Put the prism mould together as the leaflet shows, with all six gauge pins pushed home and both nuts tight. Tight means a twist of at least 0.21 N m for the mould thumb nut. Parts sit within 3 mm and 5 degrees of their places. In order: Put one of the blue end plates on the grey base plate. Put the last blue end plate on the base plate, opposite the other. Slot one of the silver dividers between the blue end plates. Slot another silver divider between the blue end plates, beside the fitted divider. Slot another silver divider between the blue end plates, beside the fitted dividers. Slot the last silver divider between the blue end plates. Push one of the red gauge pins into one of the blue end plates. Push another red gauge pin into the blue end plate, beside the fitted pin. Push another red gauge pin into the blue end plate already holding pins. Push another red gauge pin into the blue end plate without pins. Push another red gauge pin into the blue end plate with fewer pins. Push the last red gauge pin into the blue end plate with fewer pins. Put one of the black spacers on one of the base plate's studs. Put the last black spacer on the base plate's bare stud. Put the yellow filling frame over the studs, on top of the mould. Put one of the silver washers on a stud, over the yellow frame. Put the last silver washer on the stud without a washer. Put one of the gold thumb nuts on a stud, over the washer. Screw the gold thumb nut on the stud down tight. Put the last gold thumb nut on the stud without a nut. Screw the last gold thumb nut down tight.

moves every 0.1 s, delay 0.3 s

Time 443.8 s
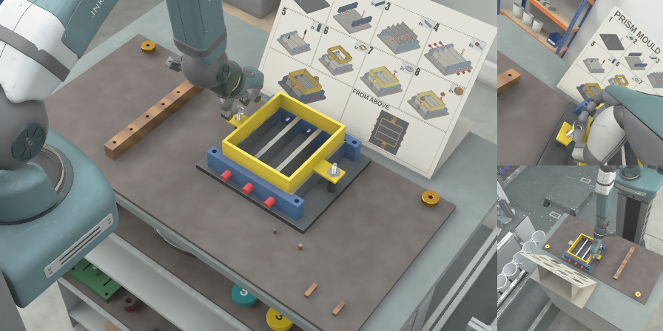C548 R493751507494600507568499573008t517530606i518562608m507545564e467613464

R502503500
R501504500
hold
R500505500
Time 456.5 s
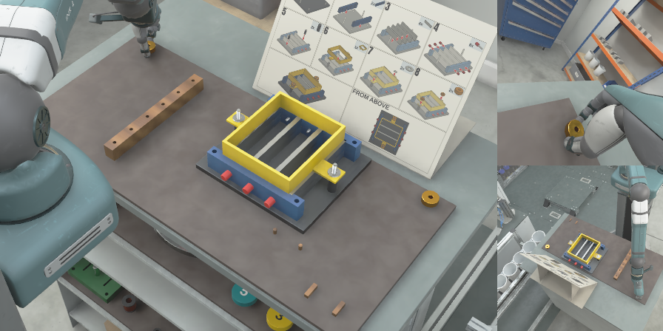C548 R442766574500600500513500599014t515525624i515564625m506543571e435645489

R501497499m500500497
R504485495500501500500
R508473489500502500500m500500497
R518472475500504500500
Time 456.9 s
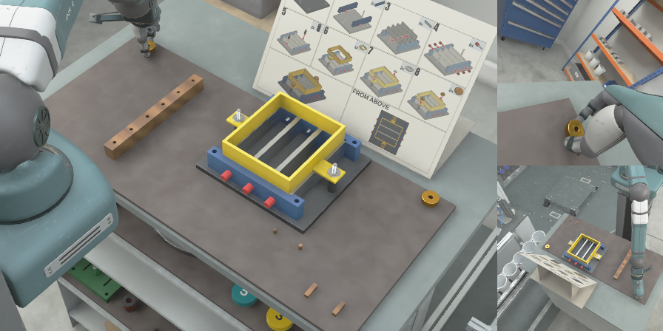C548 R442766574500600500513500599014t515525624i516565625m506544567e435645489

R528478463500506500500
R533484457499507500500m500501499
R535486456499508500500
R536486455499508500500
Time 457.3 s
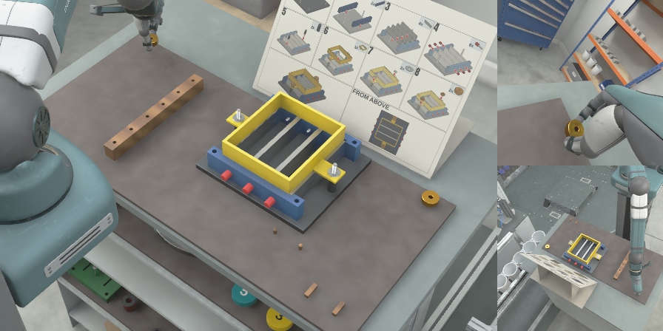C548 R446757569500600501516499599014t515525624i516565625m506544564e437635486

R536486455499508500500
R536487455499509500500
R536487455500510500500
R536486455500510500500
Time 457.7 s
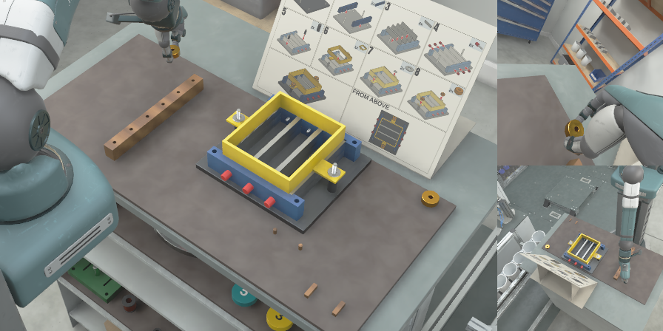C548 R459750550500600501527499596015t515525624i516565625m506545563e444621479

R536486455499510500500
R536487456499510500500
R535488457499511500500
R532489461499510500500
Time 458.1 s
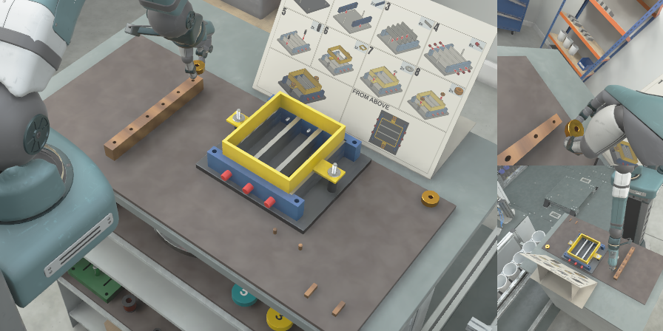C548 R473744531500600501540499592015t515525624i516565625m506545563e452611471

R527492467499508500500
R520499476500506500500
R513505485500504500500
R507506493
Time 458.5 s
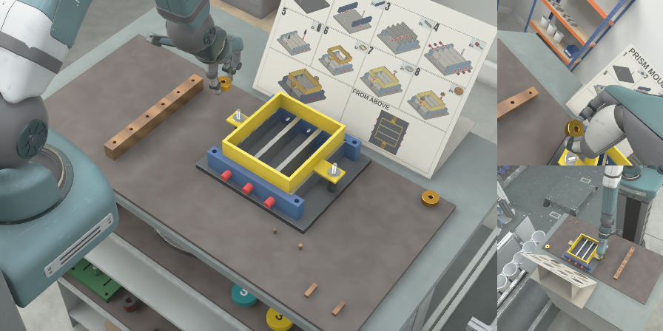C548 R486739513500600501553500585015t515525624i516565625m506545563e459604461

hold
hold
hold
R501505500499499500500
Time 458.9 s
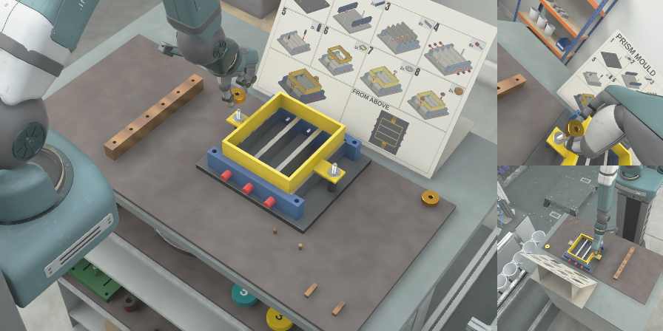C548 R492740506500600501559500581015t515525624i516565625m506545563e462604459

R502510501
R501511501
R501510500
R501506500
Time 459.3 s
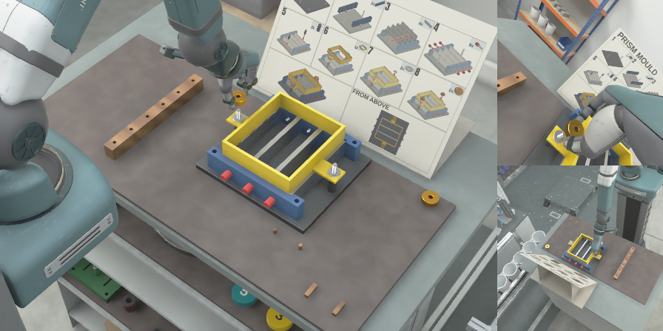C548 R492742506500600499558500581015t515525624i516565625m506545563e463604459

R501503500
R501501501
R501501500
hold
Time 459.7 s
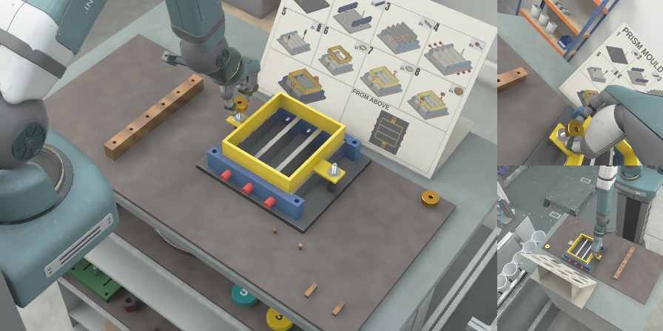C548 R493745507500600499558500581015t515525624i516565625m506545563e464608461

R499500499
R498501499500499500500
R498501499
hold
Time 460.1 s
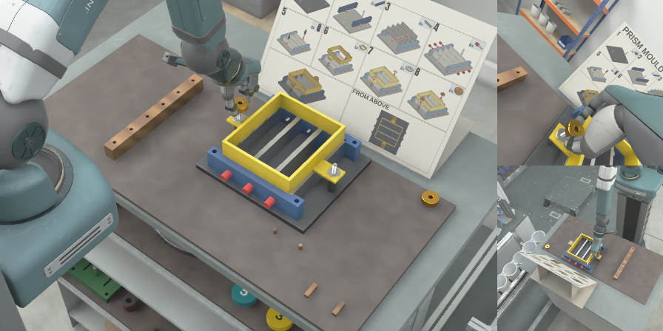C548 R493746507500600499558500581015t515525624i516565625m506545563e465608461

R500501500
R502501501500500500500
hold
R502500501
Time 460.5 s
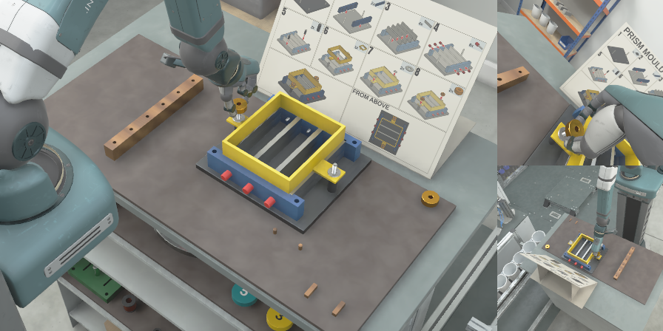C548 R492746506501600499557500582015t515526624i516565625m506545563e464608461

R501501500
hold
R500502500
hold
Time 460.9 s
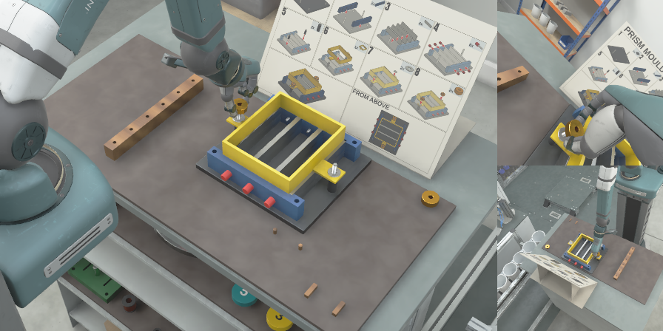C548 R493746507500600499558501582015t516525624i516564625m506545563e465609462

hold
hold
R501501500
R501503500
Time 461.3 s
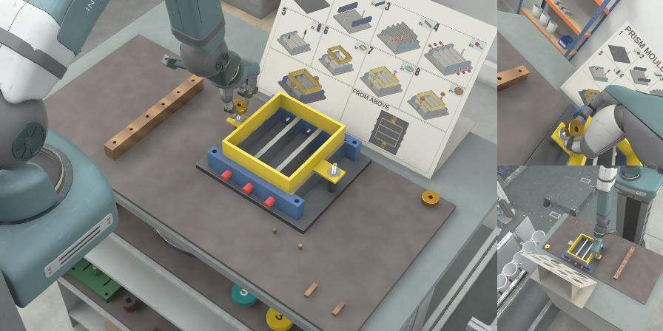C548 R492747507501600499558500582015t516525624i516565625m506545563e465609462

R501505500
R501505500
R501505500
R501505500
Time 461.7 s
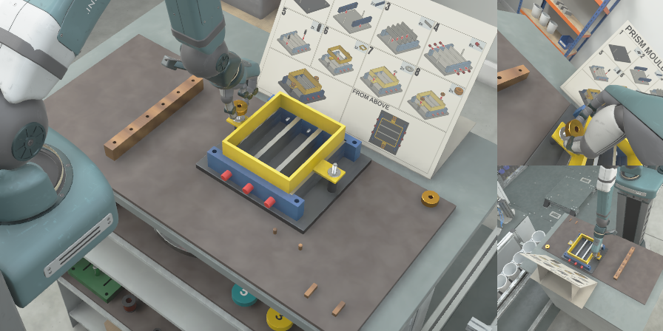C548 R493748507501600499558500582015t516525624i516565625m506545563e465610462

R501504500
R501502500
hold
hold
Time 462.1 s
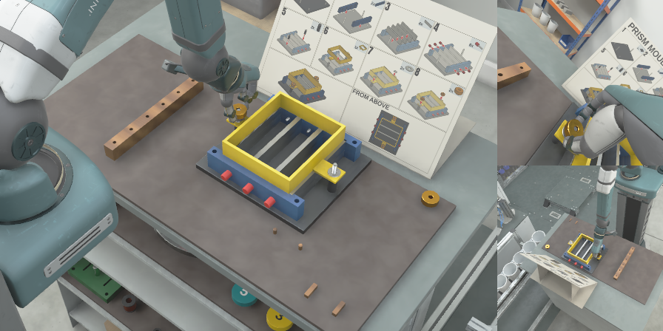C548 R492750507500600499558501582015t517525624i516564625m506545563e466612463

R501500500 B500500500
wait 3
R501501500t500508498i501493498
R501502500t500501500i500499500
Rt500498500i500502500
R501502500t500497500i500504500
Rt500494500i500508500m500500502
Rt499494500i499508500m500499506
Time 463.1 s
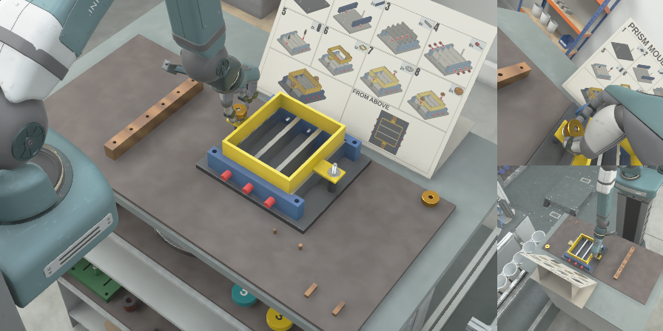C548 R493750507501600499558500582016t516524625i516565625m506545563e466612463

Rt499497500m500500506
Rm500500506
Rm500500505
R501500501m500499504
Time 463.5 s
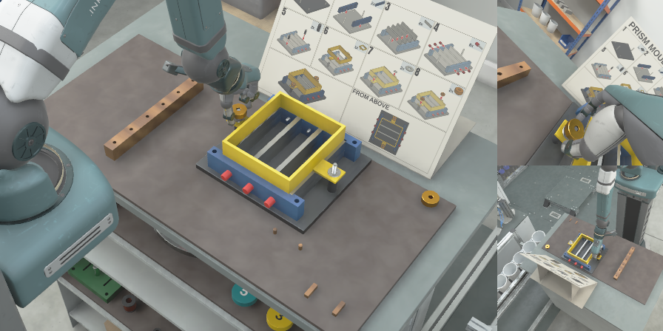C548 R493750507501600499558500582026t516518625i515573625m506544567e466612463

R501500502m500500503
R501500503
R501500503
R502500502
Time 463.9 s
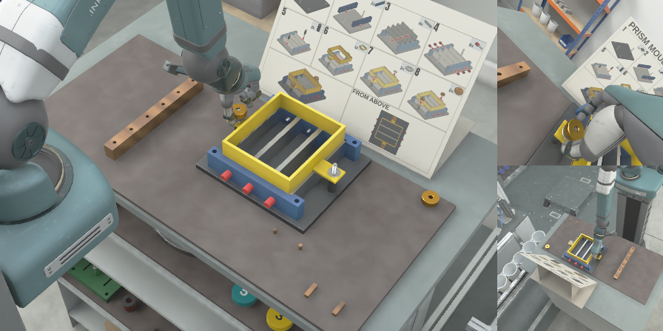C548 R493750507501600499558500582027t516518624i515575625m506543573e466612463

R500500504
R496500509500498500500t499502500
R495500513500497500500
R498500515
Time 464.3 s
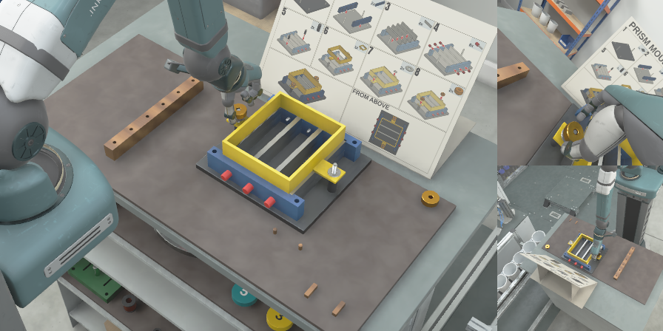C548 R493750508500600499558500582028t515517625i515575625m506544574e466613464

R504500516t502507499
R510500514t501510499
R514500510t499513499
R517500505500502499500t494515498
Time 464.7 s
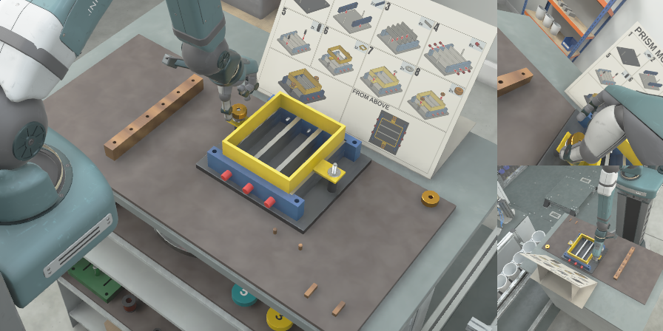C548 R492751513500600499555501583034t515511625i515575625m506544574e465613465

R518499499501503500500t491515499
R513500491500503500500t489506499
R506500487500502500500t489500500
R500501485t491496500
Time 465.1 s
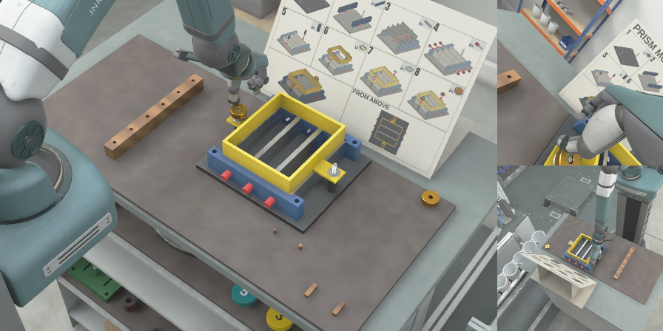C548 R498750516500600499557501582021t524524623i515575625m506544574e466615465

R496501485500501500500t495494501
R491501487500500500500t499491501
R488500491500499500500t501491501
R485500497500498500500t504494501
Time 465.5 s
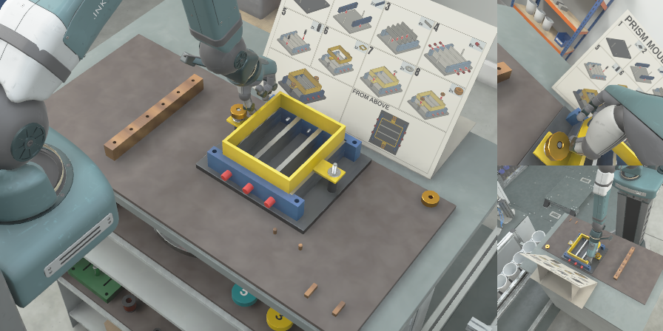C548 R500750512500600499560500580016t511529623i515575625m506544574e468614463

R485500503500497500500t505495501
R488500509500497500500t506498501
R492500511500497500500t507500500
Rt505503500
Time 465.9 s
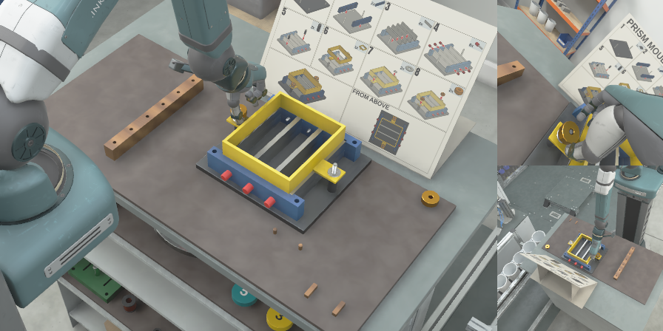C548 R494751508500600499558501581027t510517624i515575625m506544574e467613463

hold
Rt502506500
Rt502507500
R501500504t501508500
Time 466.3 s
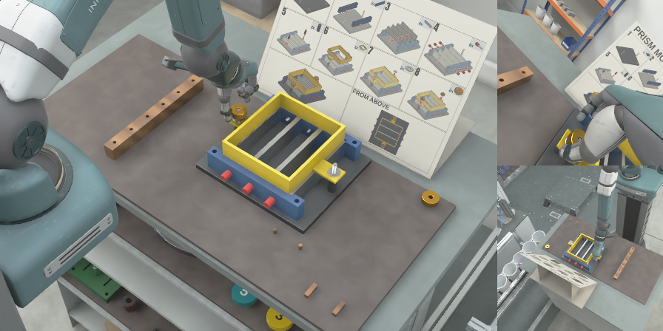C548 R492751511501600499555501583031t516513625i515575625m506544574e465613465

R502500510500499500500
R505500513t499508499
R510500513500500500500t497508499
R514500509500501500500t495509499
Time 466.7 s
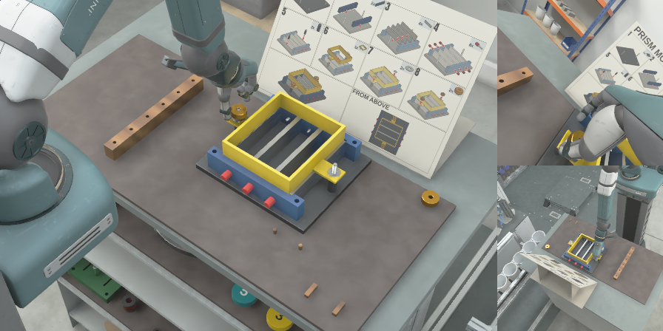C548 R492751512500600499555501583029t519515625i515575625m506544574e465613465

R516500503500502500500t494506499
R516500496500503500500t491503499
R512500490500503500500t490498499
R507501486500503500500t492495500
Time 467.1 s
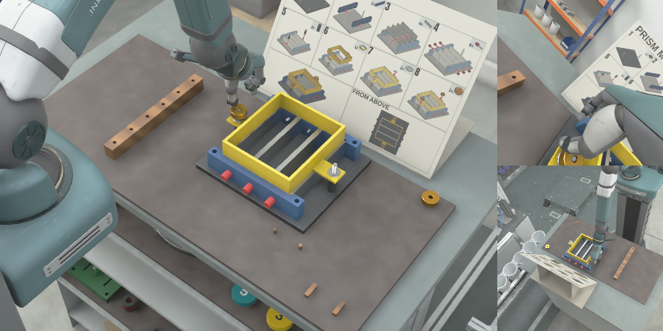C548 R496751516500600499556501583022t522523624i515575625m506544574e465615466

R501501484t495492501
R496501484500501500500t497491501
R491501487t500490501
R487501490500499500500t502490501
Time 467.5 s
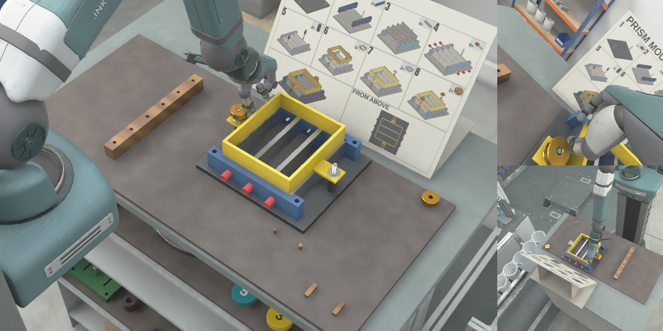C548 R500750513500600499559501581017t513527623i515575625m506544574e468615464

R485501497500498500500t504493501
R486501503500497500500t504496501
R489500508500497500500t504499501
R492500512500497500500t503503500
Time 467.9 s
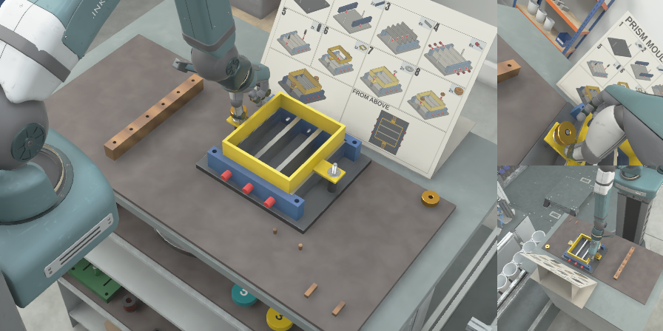C548 R496751508500600499559500581028t510516624i515575625m506544574e468613463

R497500515500497500500t503505500
R503500515t502507500
R510500514500500500500t501509499
R514500510500501500500t498512499
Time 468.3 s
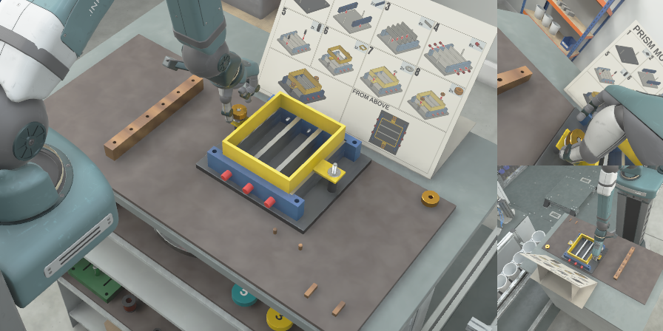C548 R492751511500600499555501583033t515512625i515575625m506544574e465613465

R517500504501502500500t494514499
R516500498501503500500t492511499
R513500490500503500500
R507501486500502500500t489499500
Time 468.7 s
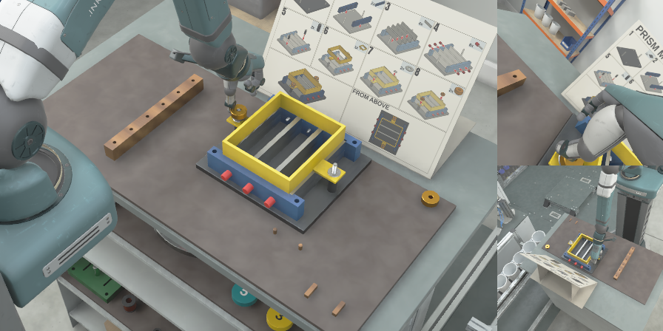C548 R496751516500600499556501583028t524516624i515575625m506544574e465615466

R501501484500502500500t492495500
R495501485t494493500
R491501487t498491501
R488500491500499500500t501493501
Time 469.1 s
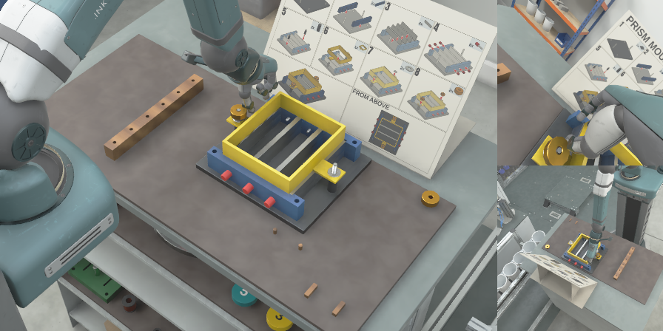C548 R501751512500600499560500580017t513528623i515575625m506544574e468615464

R485500497500497500500t503494501
R485500503500497500500t505496501
R488501508500497500500t505498501
R493500513500497500500t506501500
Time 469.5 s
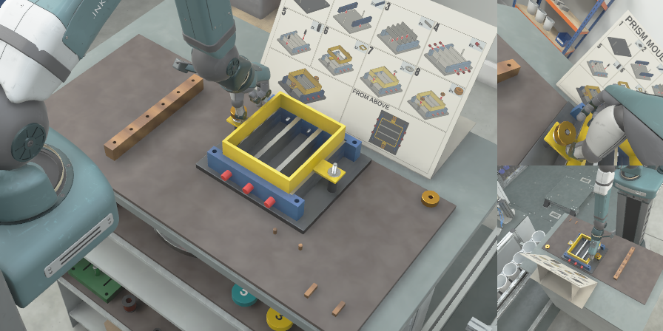C548 R496751508500600499559500581026t509519624i515575625m506544574e468613463

R498500515500498500500t504503500
R504500516500499500500t505506500
R509500514t503509500
R514500510500501500500t500512499
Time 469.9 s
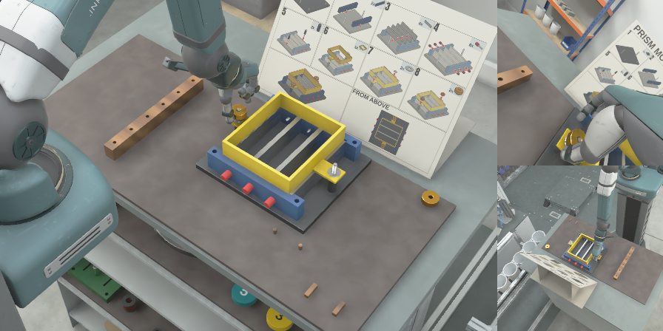C548 R492751511501600499555501583033t513511625i515575625m506544574e465614465

R517500504500502500500t496513499
R516500498500503500500t493510499
R513500490500503500500t488504499
R508500486500503500500t489499500
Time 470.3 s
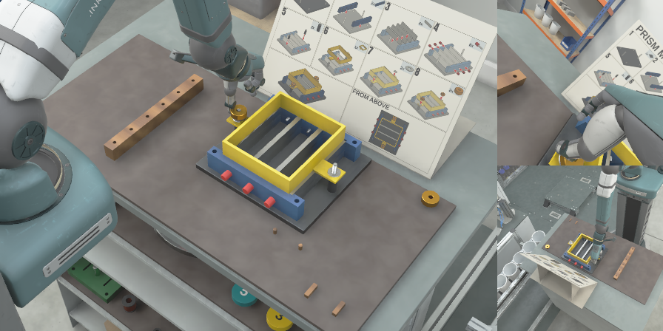C548 R496751516500600499556501583029t524516625i515575625m506544574e465615466

R501501484t492495500
R495501484500501500500t495492501
R491501486t497490501
R487501490500499500500t500489502
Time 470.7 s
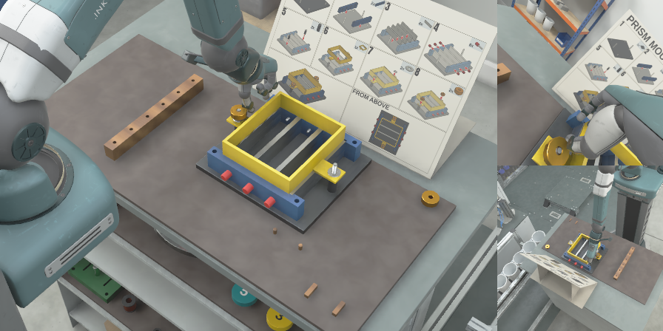C548 R501751512500600499560501580017t515528623i515575625m506544574e468615464

R485501497500497500500t503491501
R486501503500497500500t504495501
R488501508500497500500t505498500
R492500512500497500500t505501500
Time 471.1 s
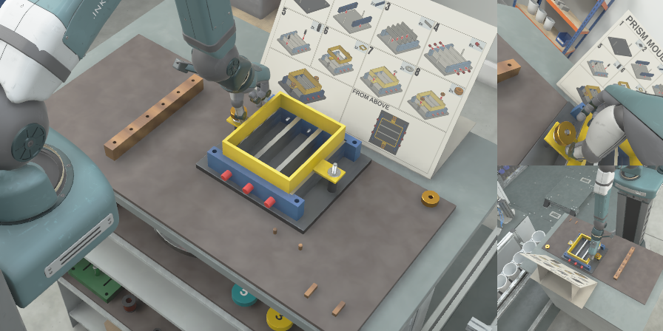C548 R497751508500600499560501580025t509519624i515575625m506544574e468614463

R498500515500498500500t504503500
R504500516t504506500
R509500513t501508500
R514499510500501500500t499511500
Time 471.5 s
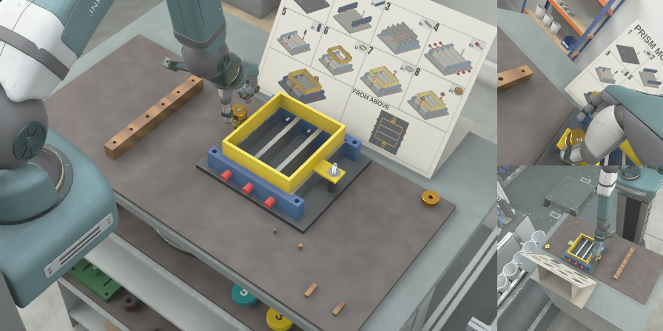C548 R492751511500600499555501583033t515511624i515575625m506544574e465614465

R517500504500502500500t495513499
R517500498501503499500t492512499
R513500490501503500500t487507499
R507501486500502500500t488500500
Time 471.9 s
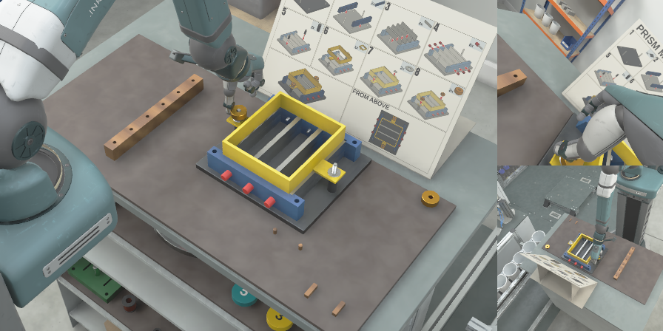C548 R496751516500600499556501583030t524514625i515575625m506544574e465615466

R501501484500502500500t490495500
R495501485t494492501
R491501487500500500500t497491501
R487501490500498500500t501490501
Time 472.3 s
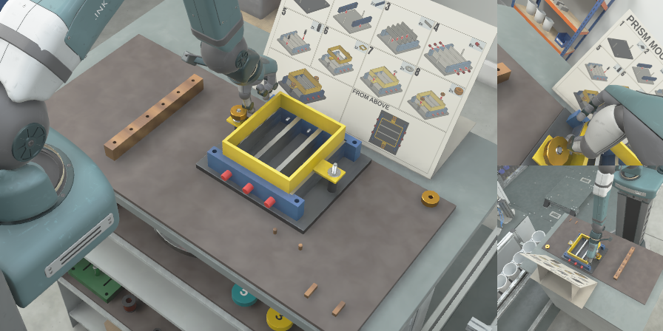C548 R501751512500600499560500580016t514528623i515575625m506544574e468615464

R485500496500497500500t503493501
R486500503500497500500t504495501
R488501509500497500500t505498501
R492501513500497500500t505500500
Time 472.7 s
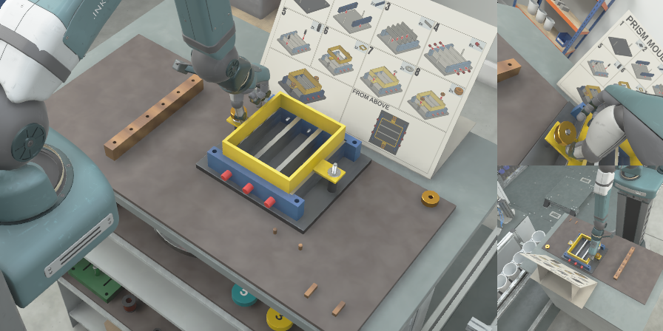C548 R496751508501600499559500581026t509519624i515575625m506544574e468614463

R498500515500498500500t505503500
R504500515t505506500
R510500514t503509500
R514500510500501500500t500512499
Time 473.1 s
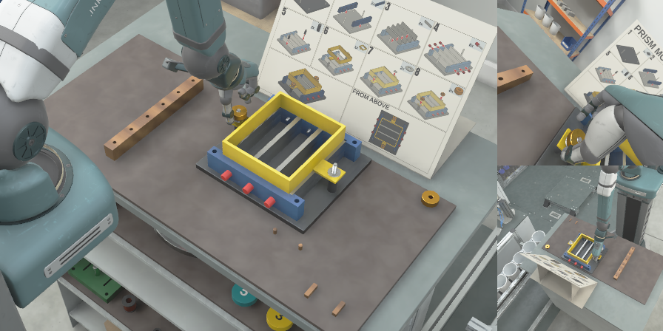C548 R492751511501600499555500583034t513511625i515575625m506544574e465614465

R517499505500502500500t496514499
R517499499501503500500t493514499
R514500491500503500500t488507499
R507500486500502500500t489500500
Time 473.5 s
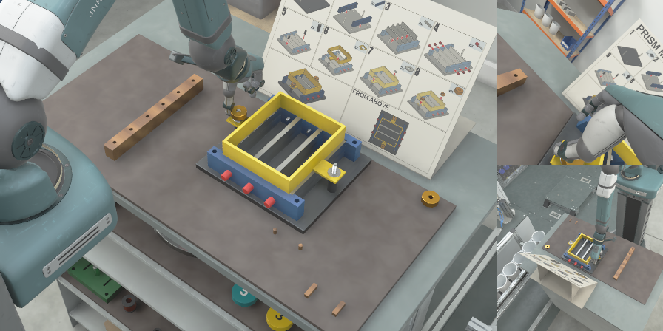C548 R495751516500600499556501583031t524514625i515575625m506544574e466615466

R501501484500502500500t490495500
R495501485t493492501
R491501487t496490501
R487501489500499500500t499490501
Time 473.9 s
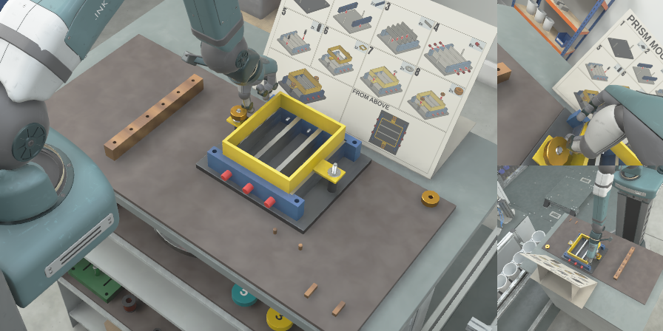C548 R501751512500600499560501580016t516528623i515575625m506544574e468615464

R483500493500497500500t502491501
R484500497t504496501
R489500496t505500501
R495500496t504502500
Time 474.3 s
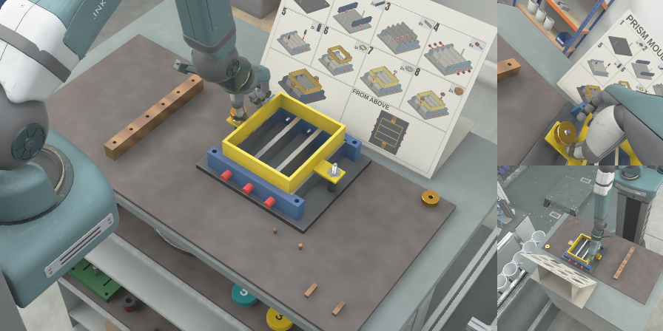C548 R496751507500600499559501581026t509519624i515575625m506544574e468614463

hold
hold
hold
Rt500504500i500496500
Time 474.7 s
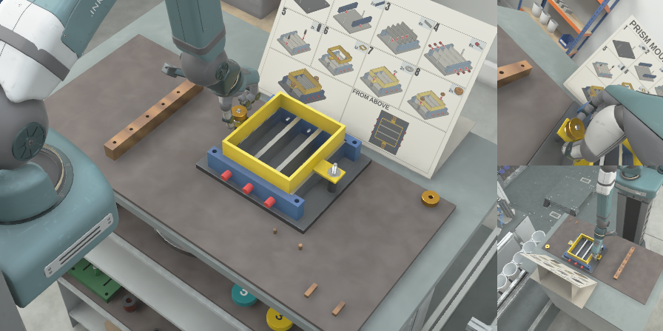C548 R492751506500600499558501582027t514518624i515575625m506544574e466613464

hold
Rt500504500i500496500
Rt500504500i500496500
Rt500504500i500496500
Rt500504500i500496500
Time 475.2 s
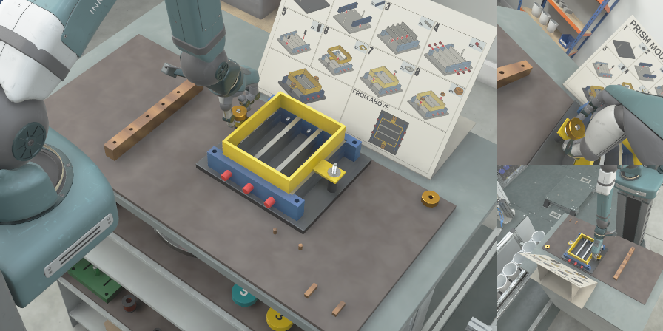C548 R492751506500600499558501582022t515521624i515572625m506544574e466613464

Rt500504500i500496500
Rt501500500i500499500
Rt501506499i501494499m500500499
Rt501512497i502488497m500500497
Rt501515496i502485496
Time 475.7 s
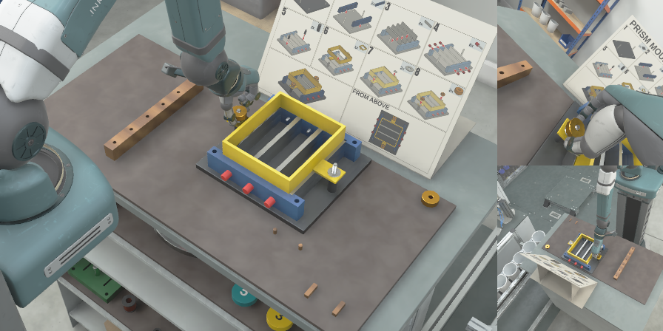C548 R492751506500600499558501582015t515526624i515568625m506544573e466613464

Rm500500497
Rt502515496i502485496m500500497
Rm500500497
Rm500500497
Rm500500497
hold
Rm500500497
